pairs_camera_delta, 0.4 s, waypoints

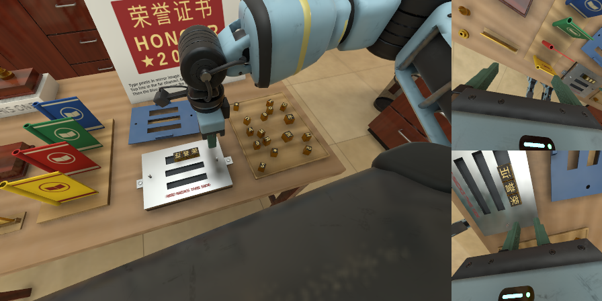R -39 -33 446, -1 52 85, -26 -83 50, 29. L -437 12 216, 0 53 85, 85 -45 28, 110. Base. Head -20 58. Camera 423, 0 -53 -85

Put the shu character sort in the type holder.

R: position x=+130 y=-48 z=+29 rotation rx=+0.1 ry=+1.4 rz=+0.9 | L: position x=+0 y=+0 z=+0 | head pan=+0.1 tilt=+0.0
